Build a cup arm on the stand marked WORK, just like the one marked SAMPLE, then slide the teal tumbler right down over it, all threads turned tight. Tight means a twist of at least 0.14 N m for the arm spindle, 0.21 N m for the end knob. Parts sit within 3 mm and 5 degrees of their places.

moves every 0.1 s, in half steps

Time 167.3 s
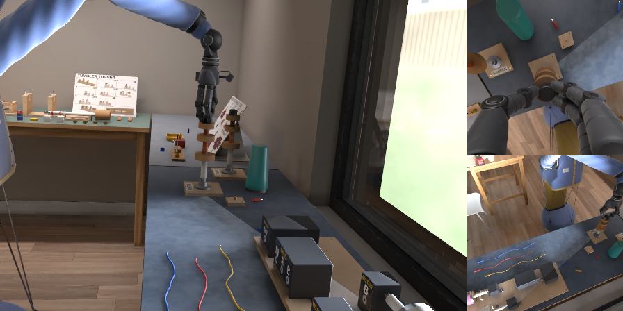C513 R478565676500600500474500403019t500478676i515519678m485521677e392462601

R498496501500608500500
R498496501500610500500
R497496500502608499500
R498496501502608499500
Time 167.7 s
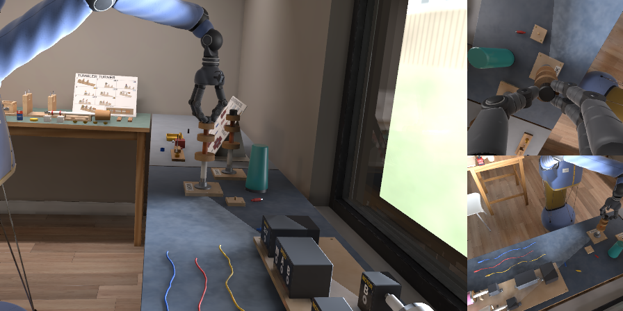C513 R479565676501600500409501459019t500478676i515519678m485521678e398469597

R497496500500606500500
R498498501500606500500e523528500
R497498502500602500500t500527487i500479491m500478491
R496496501500600500500t500528487i500478491m500477491e514522499
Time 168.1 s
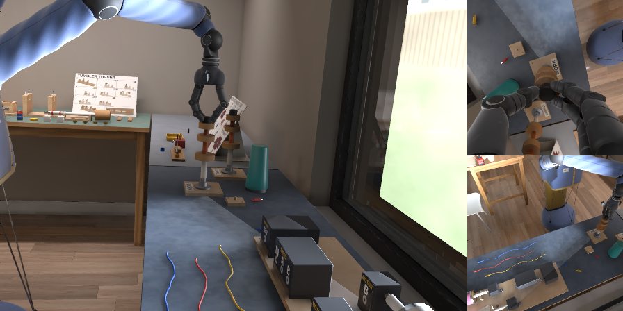C513 R478565675500600500405500532019t500479676i515518677m485521678e403474595

R497498502500602500500t500528486e510516503
R497498502500600500500m500476490e504508505
R497498502500600500500e504506505
R500498503502602499500e504504505
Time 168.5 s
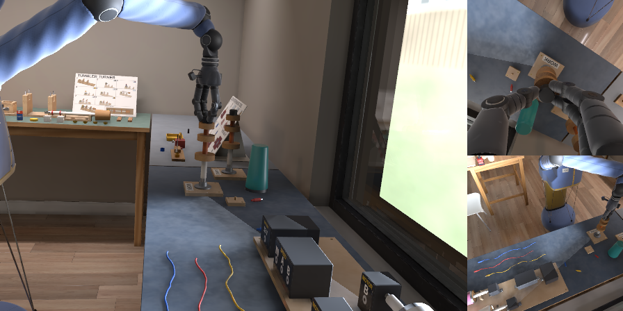C513 R478565675500600499441500581018t500479676i515516677m485522678e403476594

R501498504502602499500i500482492m500474489e504504505
R504496505502604499500i500483492m500474490e505506506
R504496505500602500500e505506506
R505496504500602500500e505504506
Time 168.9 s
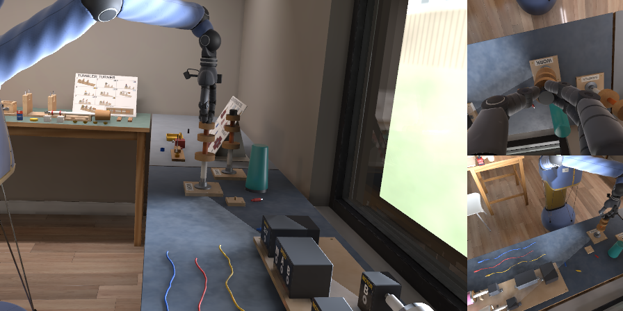C513 R476565675499600500518500598014t500480675i515508674m485524678e403476594

R507496502499596498500e497496510
R508496501500580497500e485478514
R507496500502564499500e478468517
R508496497500554500500e477470520
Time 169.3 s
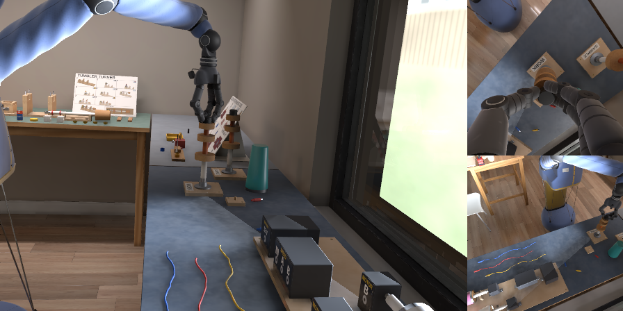C513 R476565676500600500566500575013t500480675i515506674m485524678e400472595

R508496497500548500500e479474518
R506496495500546500500e482478513
R505496494502546499500e494492505
R505496494500546497500
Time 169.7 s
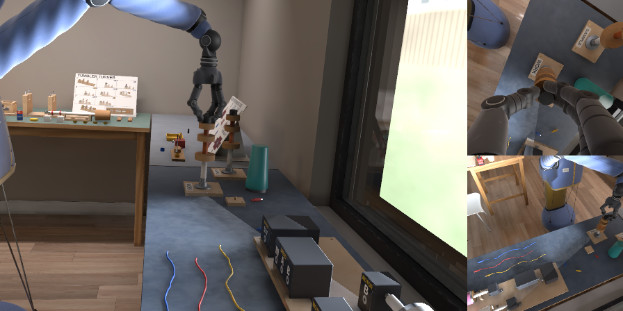C513 R477565677500600500586500551013t500480675i515506674m485525678e397467598

R505496494500546500500e506508501
R504496492500546500500e500498510
R504496492500546500500e502500506
R502496493500546500500i500497499e508510501
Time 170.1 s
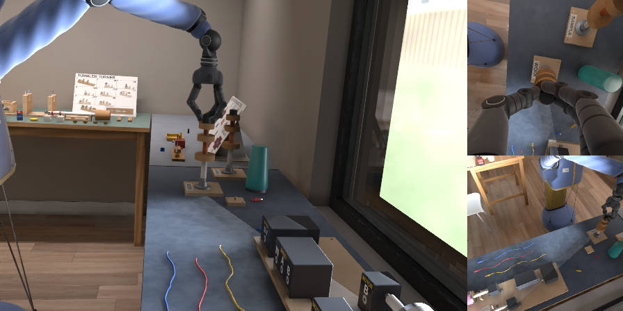C513 R477565677500600500597500522011t500480675i515501671m485525678e397467598

R502496493500546500500
R502498493500546500500
R501498492500546500500t500527487i500501500m500471489
R501498492498546501500
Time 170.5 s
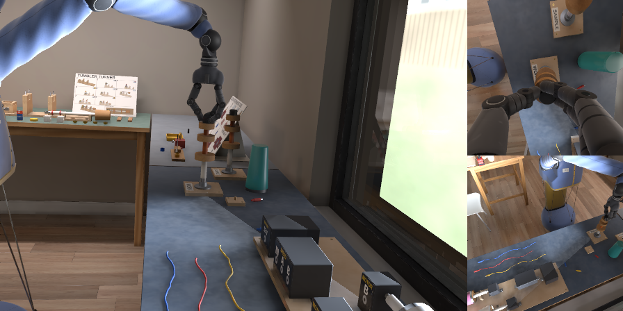C513 R477565677500600501600500491009t500481675i515499670m485526679e399469596

R501498492498538501500t500528487i500501501m500470488
Rt500527487i500499500m500470489
R500498490500508500500
hold
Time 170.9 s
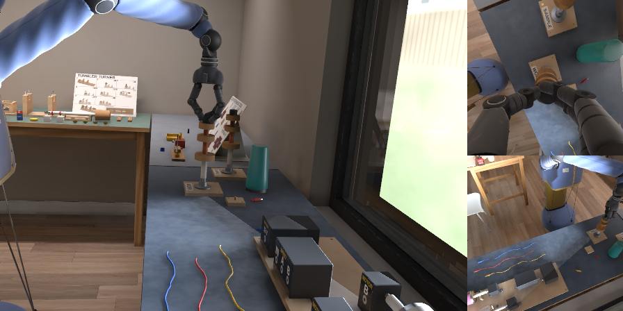C513 R477565677500600501598500478008t500482675i515498670m485526679e400471595

hold
Rt500515494m500482495
Rt500501500m500498500
R500498490498500501500t500499500i500502500m500501500
Rt500498500i500504501m500502500e500500510
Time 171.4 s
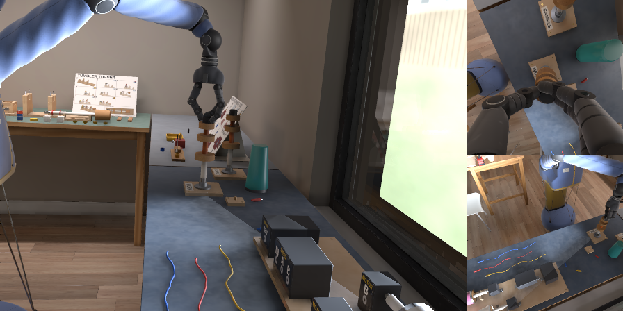C513 R477565677500600500598500478011t500479676i515496668m485528680e400471596

Rt500498499i500506501m500504499
R498500491499498498500t500494499i500518505m500506499
Rt500490500i500531509m500505499
R500498490500494500500t500493501i500539511m500500499
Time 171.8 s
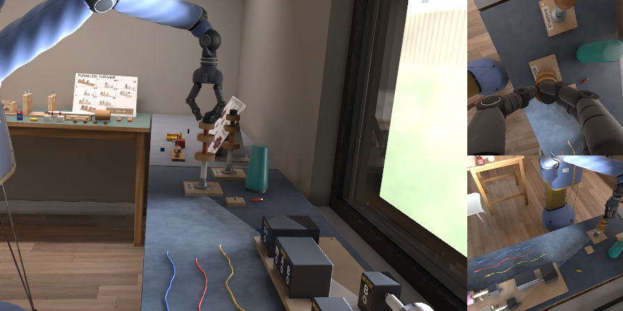C513 R477565677500600500598500479021t500473675i515500667m485532679e399470596

R502500489498476501500i500543511m500497499
R503504488497454500500i500544510m500497500e491488514
R502506493498426501500i500528505m500498500e477474520
R497494500500404500500i500497500
